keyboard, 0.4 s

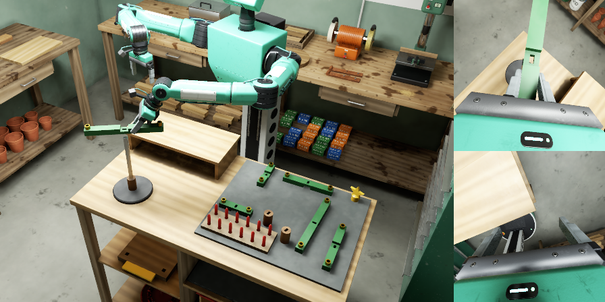R -364 1003 1802, 0 100 0, -77 0 64, 110. L -335 997 1386, -58 81 -6, -12 -1 99, 30. Base. Camera 1319, 1 62 78, 100 -2 0

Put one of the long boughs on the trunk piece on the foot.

L> d2 f21 s11 x30
